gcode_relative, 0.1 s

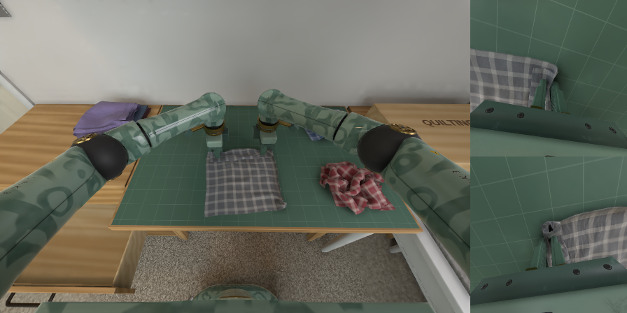R 594 -104 815, 1 1 -100, -100 -5 -1, 11. L 579 67 815, 1 0 -100, 100 5 1, 11. Base. Head 0 52. Camera 159 0 1323, 62 0 -78, 0 -100 0

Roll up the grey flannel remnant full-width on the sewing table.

T1 G91 G1 X0.0 Y0.0 Z0.0 A-0.2 B-0.1 C0.0 S9.1
T2 G91 G1 X0.0 Y0.0 Z0.0 A0.0 B0.0 C0.0 S8.2
